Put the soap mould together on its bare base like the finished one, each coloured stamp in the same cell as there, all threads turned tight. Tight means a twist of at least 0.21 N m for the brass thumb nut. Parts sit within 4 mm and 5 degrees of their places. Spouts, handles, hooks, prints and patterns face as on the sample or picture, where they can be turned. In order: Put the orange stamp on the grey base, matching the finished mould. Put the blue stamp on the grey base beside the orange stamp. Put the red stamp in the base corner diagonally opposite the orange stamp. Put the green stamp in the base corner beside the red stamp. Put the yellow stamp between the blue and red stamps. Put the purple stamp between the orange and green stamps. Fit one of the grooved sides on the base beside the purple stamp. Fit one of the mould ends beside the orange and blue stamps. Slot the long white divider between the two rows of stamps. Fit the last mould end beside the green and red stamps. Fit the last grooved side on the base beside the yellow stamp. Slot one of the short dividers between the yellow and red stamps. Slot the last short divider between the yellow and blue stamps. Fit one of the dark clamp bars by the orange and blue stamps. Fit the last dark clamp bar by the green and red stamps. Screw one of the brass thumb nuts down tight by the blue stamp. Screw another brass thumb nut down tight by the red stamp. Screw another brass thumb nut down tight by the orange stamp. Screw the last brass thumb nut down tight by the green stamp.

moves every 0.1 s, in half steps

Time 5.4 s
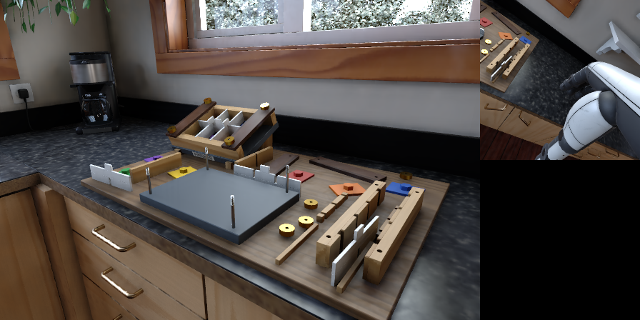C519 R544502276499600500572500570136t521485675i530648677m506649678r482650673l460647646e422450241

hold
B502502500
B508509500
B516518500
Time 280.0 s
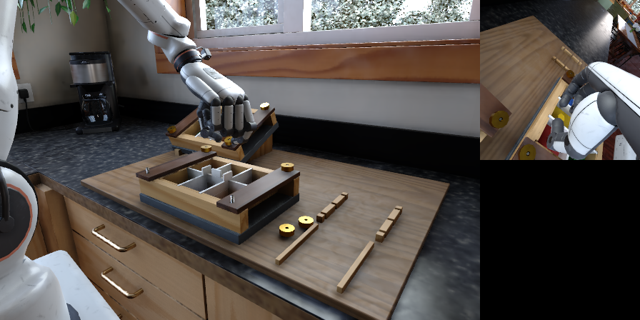C519 R491557432498600499587501451013t524542654i525591657m509562605r486557594l469556584e437456353

R553498441501434497500
R550500443501438497500
R542500450501446497500
R533502463501460497500
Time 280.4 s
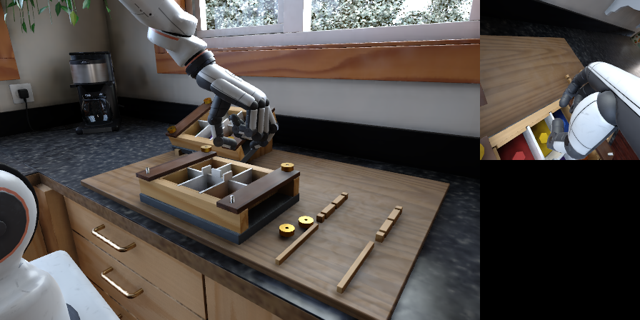C519 R500557422499600499600501492013t524542654i525591657m509562605r486557594l470555585e434450333

R521508477501476497500
R510514489502490499500
R502510496
hold
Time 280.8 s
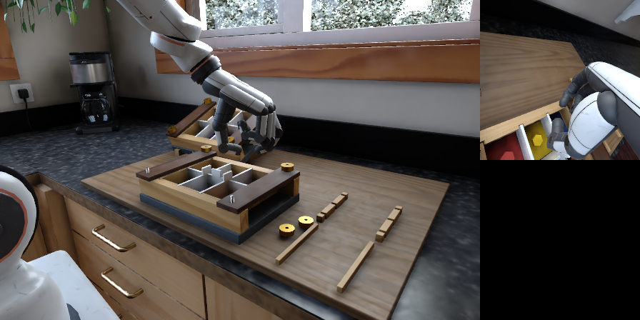C519 R502559420499600500600501500013t524542654i525591657m509562605r486557594l470555585e433450329

R501498497
hold
B499500500
B490499500
B475497501
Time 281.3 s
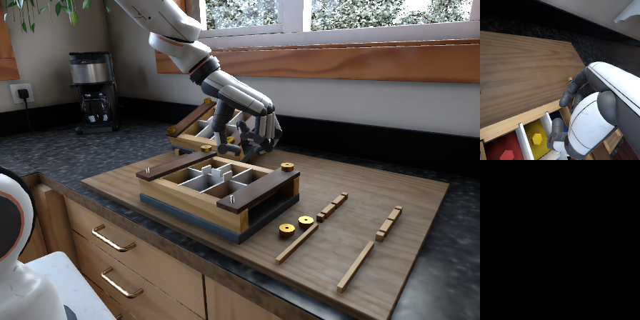C519 R501560418499600499600501500013t524542654i525591657m509562605r486557594l470555585e432450328

B462494501
B459493501
B467495501
R504502502500498500500 B483498501
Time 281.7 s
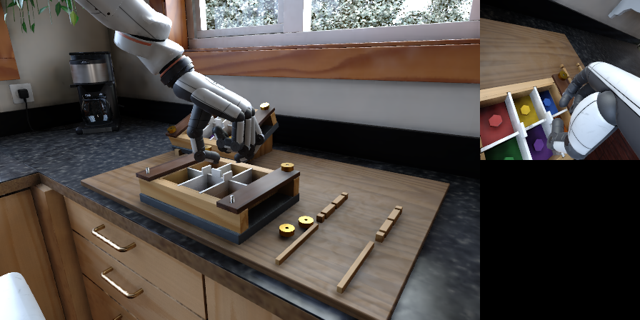C519 R491559405500600500600500501013t524542654i525591657m509562605r486557594l470555585e422450315

hold
hold
hold
hold
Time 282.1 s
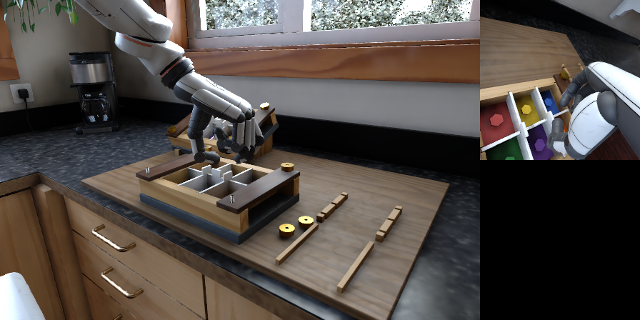C519 R491559406499600500600501501013t524542654i525591657m509562605r486557594l470555585e422450315

hold
hold
hold
R502490496500498500500
R505482492500494500500t500499500i499501500
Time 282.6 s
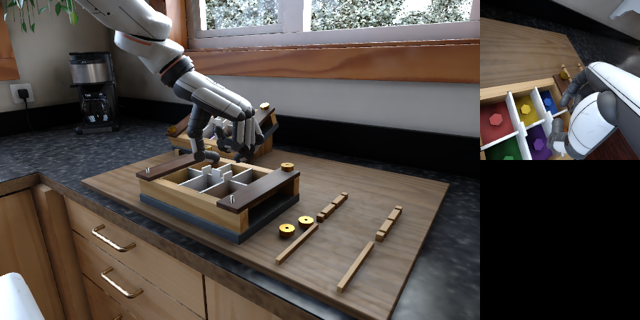C519 R491558406499600499600501503013t524542654i525591657m509562605r486557594l470555585e421450314

R514484484500482500500
R525494473500470500500
R536506459500458500500
R543512452503448501500
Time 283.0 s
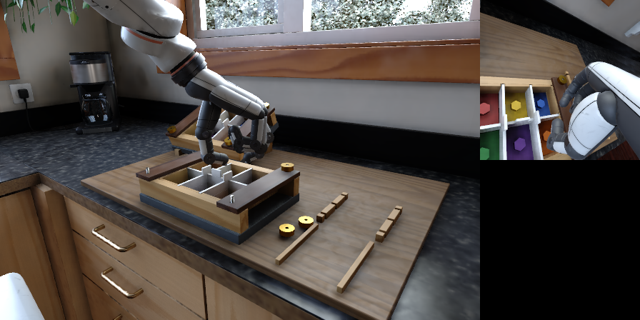C519 R497558399499600499596501528015t524541655i524592657m509562605r486557594l470555585e419449307

R539512457503452501500
R529506468502464499500
R522506475501472497500
R522504475502476499500
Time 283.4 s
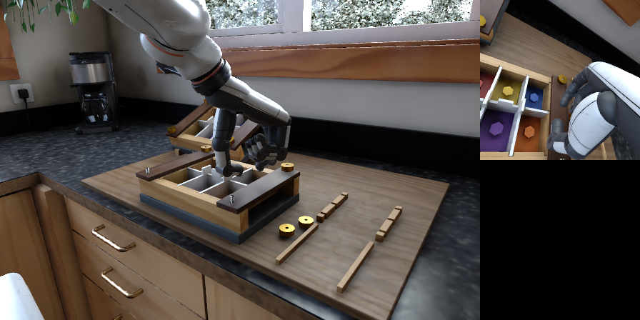C519 R503560393499600499585501553015t524541655i524592657m509562605r486557594l470555585e416449303

R522506475502474499500
R522506475502476499500
R520506476500476500500
R521506477500476500500
